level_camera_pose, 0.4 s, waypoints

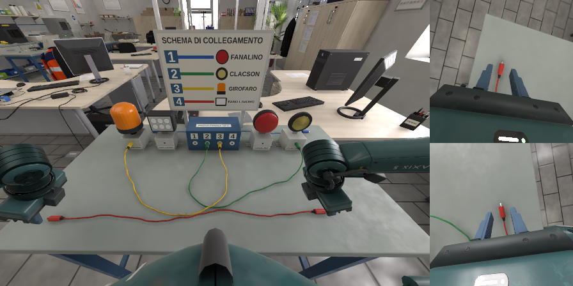R 311 390 199, 47 88 1, 2 0 -100, 38. L -461 389 178, -47 88 -2, -4 0 100, 38. Base. Head 0 40. Camera 449, 0 64 77, 100 0 0
R578597300547588501502500400038 L385597295453588498496500600038 B500500500 E500500

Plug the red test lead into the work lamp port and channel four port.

R579609300548588501503499400038 L384609295452588498497501600038
